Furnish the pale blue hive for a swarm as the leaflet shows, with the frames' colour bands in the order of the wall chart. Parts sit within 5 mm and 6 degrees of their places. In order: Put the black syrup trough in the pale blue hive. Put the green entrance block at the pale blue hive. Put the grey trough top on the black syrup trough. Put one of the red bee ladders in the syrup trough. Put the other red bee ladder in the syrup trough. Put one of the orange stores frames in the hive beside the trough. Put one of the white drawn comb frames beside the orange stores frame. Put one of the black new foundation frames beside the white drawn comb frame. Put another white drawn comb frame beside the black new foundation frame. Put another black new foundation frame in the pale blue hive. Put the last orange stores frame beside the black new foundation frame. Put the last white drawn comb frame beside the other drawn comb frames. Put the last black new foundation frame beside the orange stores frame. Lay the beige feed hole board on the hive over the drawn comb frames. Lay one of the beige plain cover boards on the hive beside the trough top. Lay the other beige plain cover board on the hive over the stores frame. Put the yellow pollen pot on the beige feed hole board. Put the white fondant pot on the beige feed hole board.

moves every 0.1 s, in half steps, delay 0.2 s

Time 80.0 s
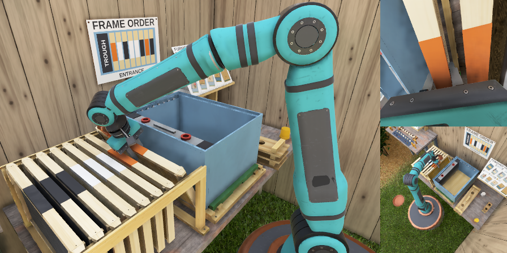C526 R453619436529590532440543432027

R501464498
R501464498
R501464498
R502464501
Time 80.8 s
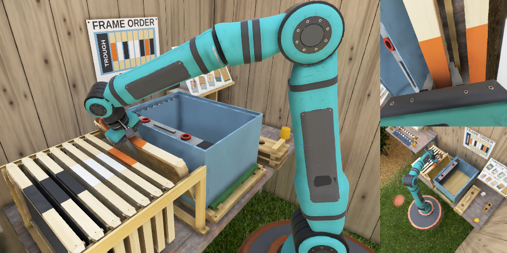C526 R453612437529590532441544433027

hold
hold
hold
hold
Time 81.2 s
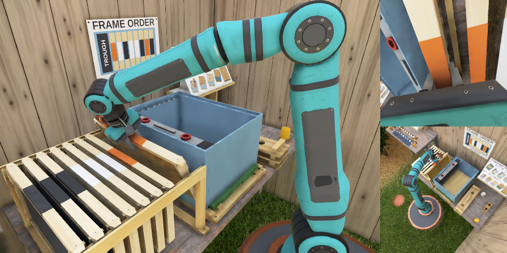C526 R453611437529590533440544433027

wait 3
R503482499
R503474499
R503462499
R502454501
R502448501
R502446501
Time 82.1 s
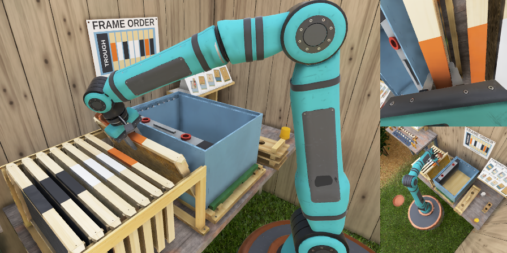C526 R453608437529590532440544433027

R502444501
R503442499
R502442501
R503442499
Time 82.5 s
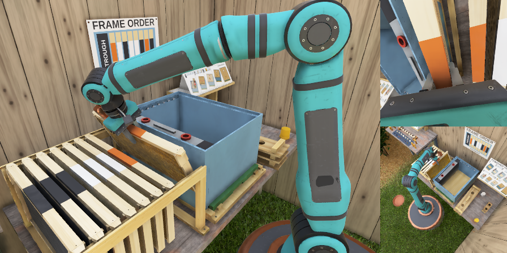C526 R453601437529590532441544432027

R502442501
R503444499
R502444501
R500444500
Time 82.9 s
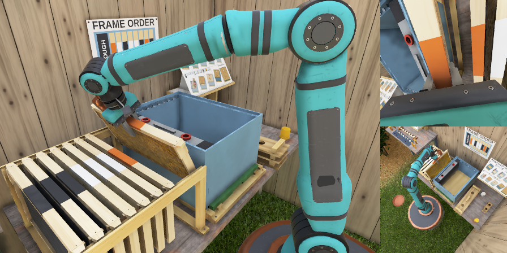C526 R453594437529590532441544433027

R500444500
R503444499
R503442499
R503442499
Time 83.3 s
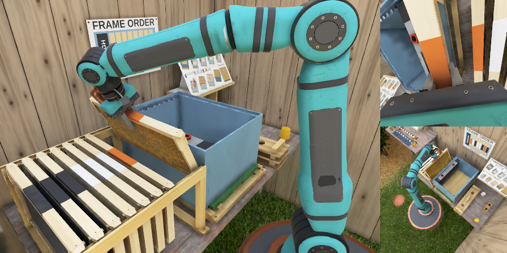C526 R453587437529590532441544433027

R502442501
R502444501
R502444501
R503444499
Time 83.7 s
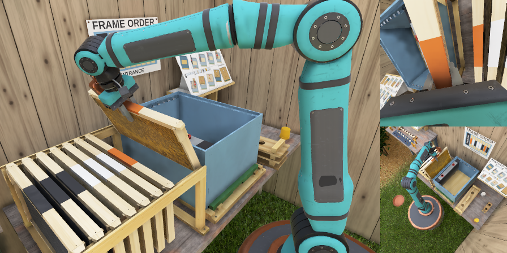C526 R453580437529590532441544432027

R502442501
R503442499
R502442501
R502444501
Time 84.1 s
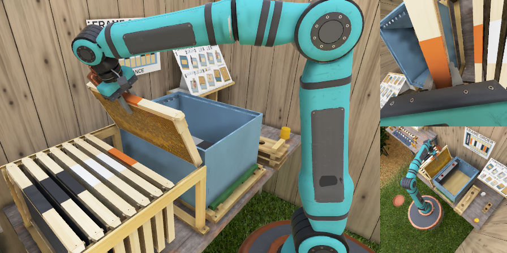C526 R453573437530590532441544433027

R503444499
R502444501
R504444505
R507444508
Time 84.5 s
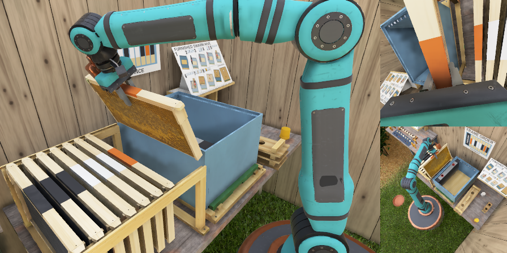C526 R453566437529590532441544432027

R511448518
R514454524
R519464534
R522472545
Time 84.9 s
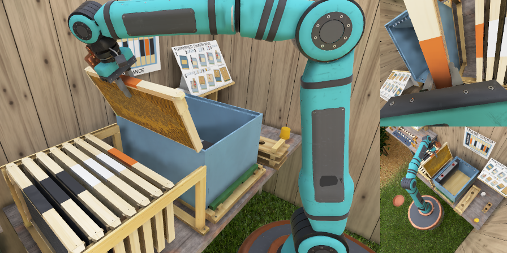C526 R454560439529590532441544432027

R526480554
R531484562504500498500
R534488566
R534488568
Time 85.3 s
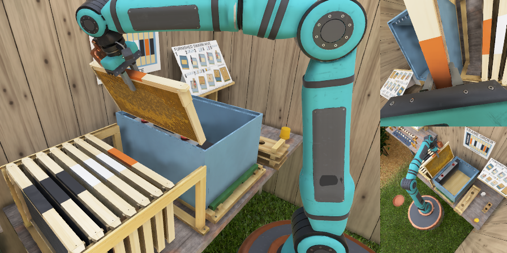C526 R457558446529590533441544432027

R534488568
R533488570504498498500
R534488566
R531490562
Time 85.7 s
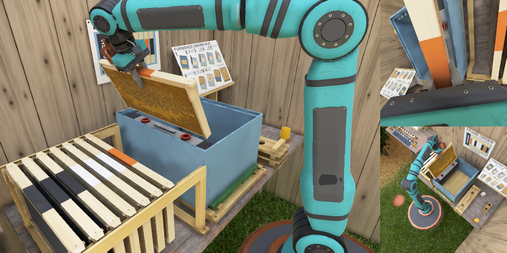C526 R462558457529590533441544432027

R527496553
R523502544
R520504533
R518504522
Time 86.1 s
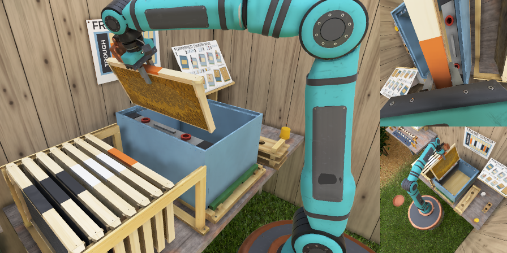C526 R466559466529590533441544432027

R511500513
hold
hold
hold
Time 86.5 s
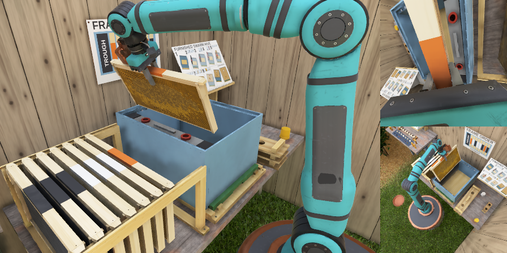C526 R468561469529590533441544432027

R503488499
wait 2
R503494502
R507502504
R511516509
R515526513
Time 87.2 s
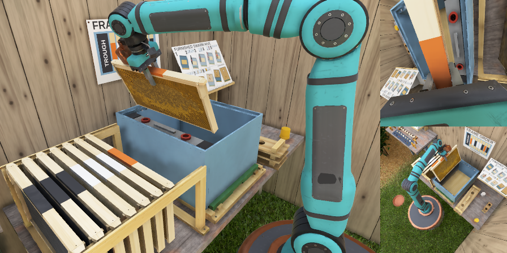C526 R469562470529590533441544432027

R517534514
R518538517
R520540518
R520540518
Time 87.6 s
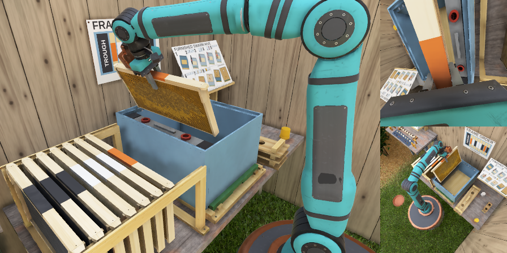C526 R471567472529590533441544432027

R521540519504502498500
R520540518
R520542518
R520542518
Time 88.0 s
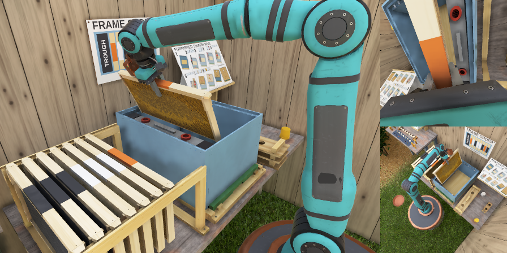C526 R473575475529590533441544432027

R521542519
R521540519
R520540518
R520540518
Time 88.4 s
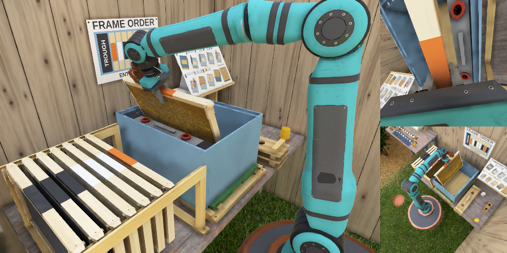C526 R476584478529590533441544433027

R520542518
R520542518
R520542518
R520542518
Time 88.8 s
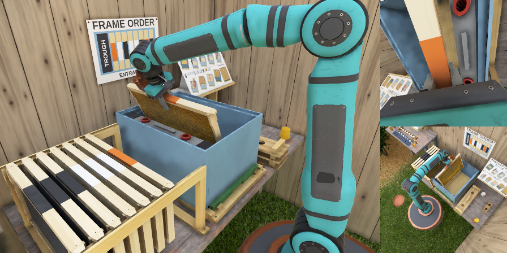C526 R479592482529590533441544433027

R520540518
R520540518
R520540518
R520542518
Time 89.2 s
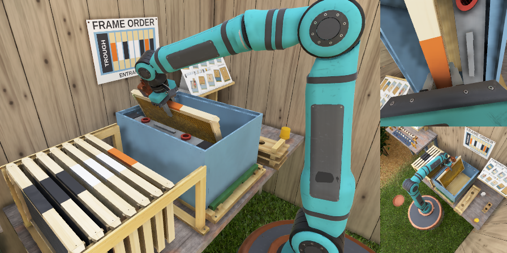C526 R482600485529590533441544433027

R518542517
R516542516
R515540513
R514538512
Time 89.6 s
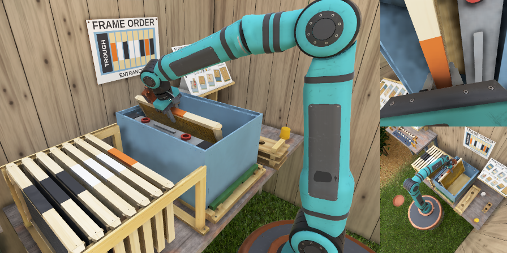C526 R485609488529590533441544433027

R513532510
R510526506
R507516504501500498500
R504508500500500500500
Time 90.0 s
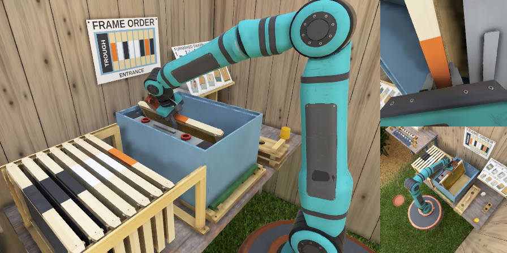C526 R487616490529590533440544433027

R501504498497500501500
R499502497495500504500
R498500496494500506500
R499498495491500508500
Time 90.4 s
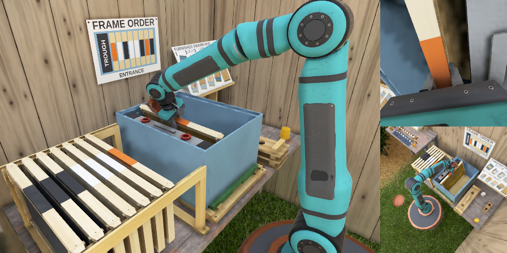C526 R487620491527591532440542432027

R499496495490500510500
R497496494489500512500
R495496493488500514500
R495496493486500513500
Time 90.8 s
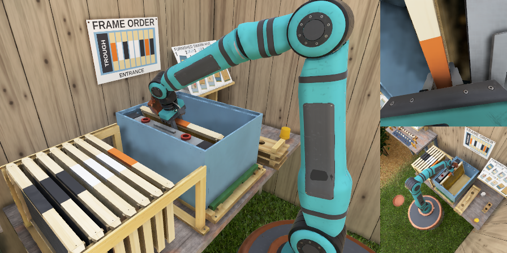C526 R487621490522594525438533429027

R495496493485500514500
R495496493484500516500
R495496493484500516500
R495494493484502516500
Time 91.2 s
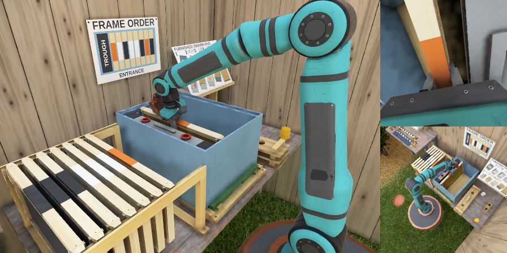C526 R486622489515598516436522427027

R495494493484502516500
R495494493485502514500
R497494494489500512500
R498504496489500512510
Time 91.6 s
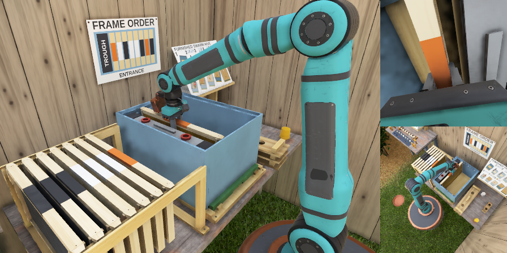C526 R485622488506600507434509425027

hold
R501504498
hold
R501498498
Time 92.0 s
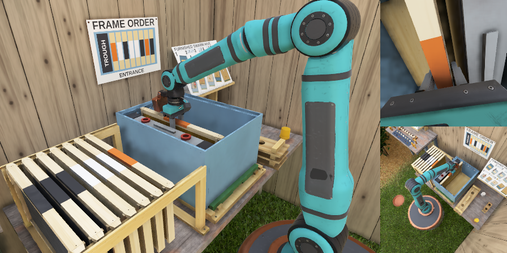C526 R484623488500600501434501425037

R501490498
R501480498
R501464498
R501452498
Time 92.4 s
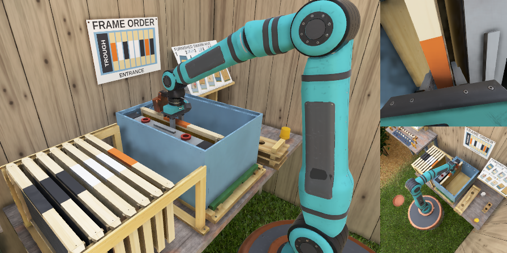C526 R484622488500600500434500425037

R501446498
R501448498
R501460498
R501472498
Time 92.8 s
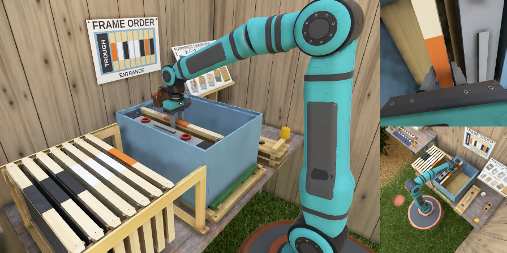C526 R484616487500600500434500425037

hold
hold
hold
hold
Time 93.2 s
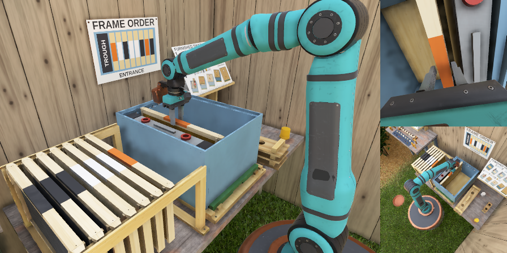C526 R484612487500600500434500425037

hold
hold
R499498497
hold
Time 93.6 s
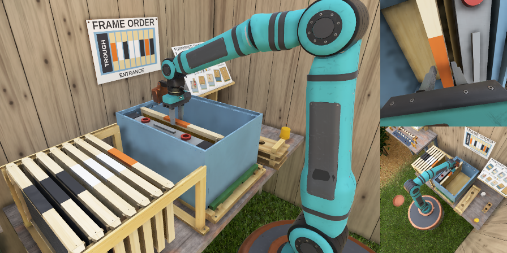C526 R484612487500600500434500425037

hold
hold
hold
hold
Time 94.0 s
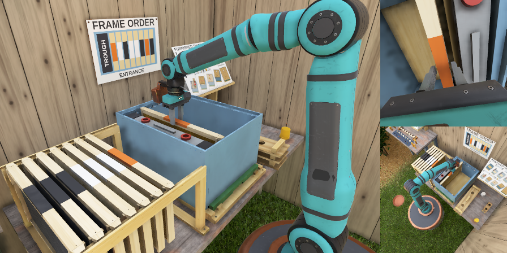C526 R484612487500600500434500425037

hold
hold
R501502498
R501504498
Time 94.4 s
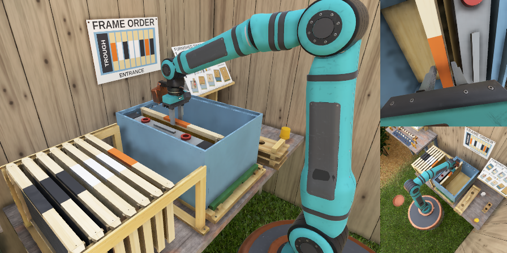C526 R484612487500600500434500425037

R501506498498500499500
R501504498
R501502498500500500479
hold
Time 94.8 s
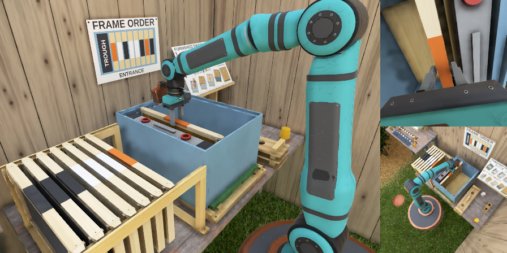C526 R484613487500600500434500425037

hold
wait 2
R498498496
R495496493
R493496489
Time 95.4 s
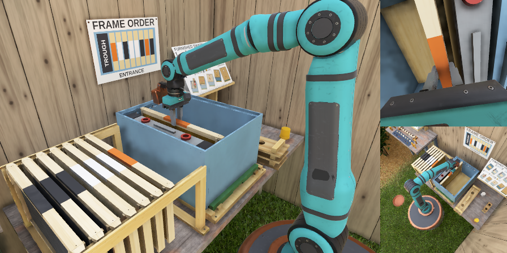C526 R484613487500600500434500425027

R490496485
R488496484
R488496484
R487496483
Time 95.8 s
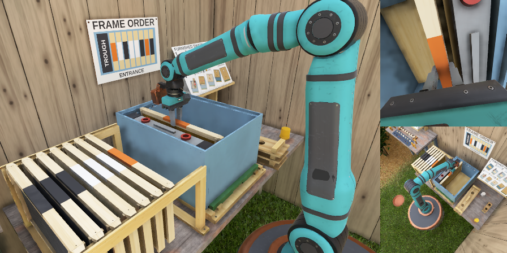C526 R483613486500600501434501425027

R488496484
R489496487
R494492490
R500486496500500500500
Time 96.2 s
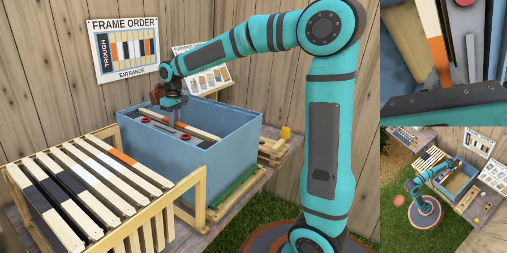C526 R481615484500600500434500425027

R501486498
R501492498
R500494500
R502498501
R502500501
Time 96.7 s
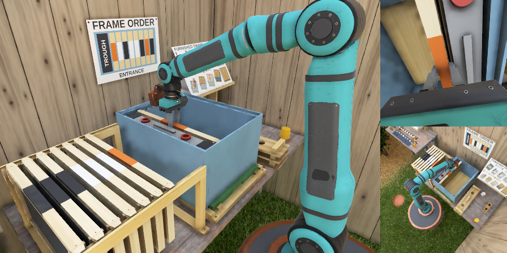C526 R481615484500600500434500425027

R502502501
R503502502
R503504502
R505504503
hold
R505504503500500500510
R505504503500500500503
hold
R501500498
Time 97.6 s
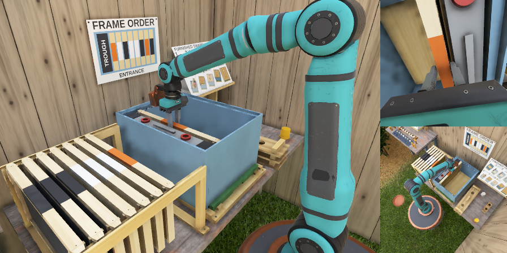C526 R482615484500600500434500425037

hold
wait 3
R503472499
R501446498
R499414497
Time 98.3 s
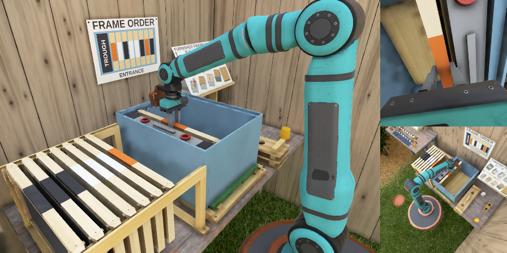C526 R482615484500600500434500425030

R494404490
R479420465
R458444437500500500505
R438470407
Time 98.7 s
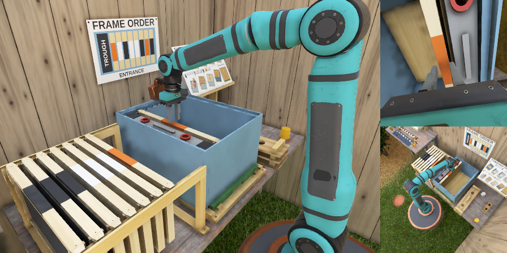C526 R481604484500600500434500425030

R425488390
R419498380
R419502377500500500500
R417504376
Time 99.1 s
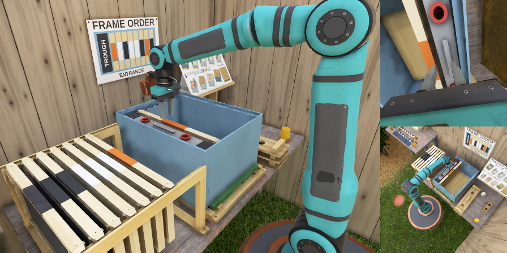C526 R470599468500600500434500425035

R417504376
R416504378
R416506378
R416506378
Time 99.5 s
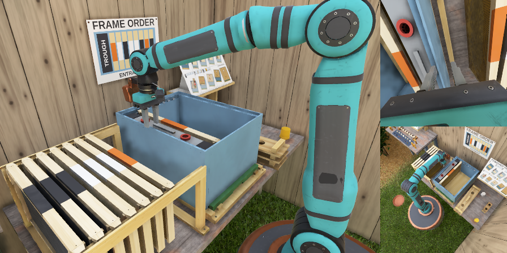C526 R459600452501600501434501425035

R417506376
R419506377
R421510381
R432512398
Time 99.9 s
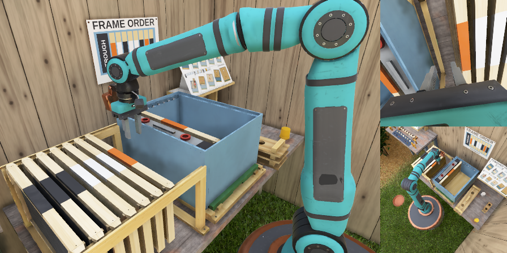C526 R446601433501600501434501425035

R445514420
R465516448
R480516470
R494512487
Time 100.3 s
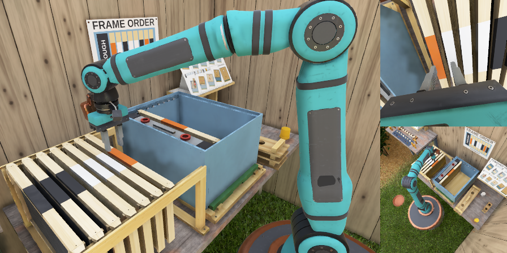C526 R436603418501600501434501425035

hold
hold
R503500499
hold
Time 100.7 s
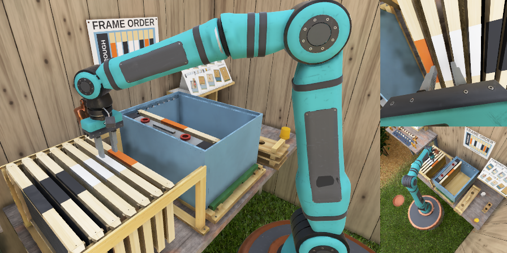C526 R434605415500600500434500425035

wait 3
R503496502
hold
hold
R503514502
R505532503
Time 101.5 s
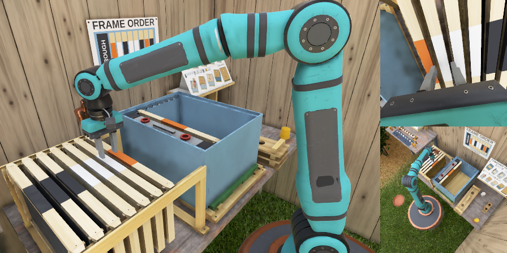C526 R434605415500600500434500425035

R505544503
R503544502
R502536501
R503530499
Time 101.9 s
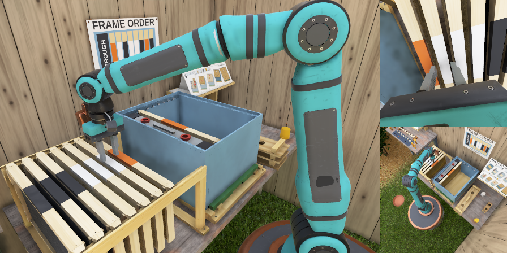C526 R434610415500600500434500425035

R503520499
hold
hold
R502498501500500500481
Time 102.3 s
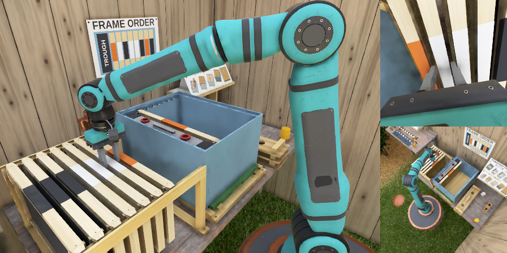C526 R434615415500600500434500425035

hold
hold
hold
hold
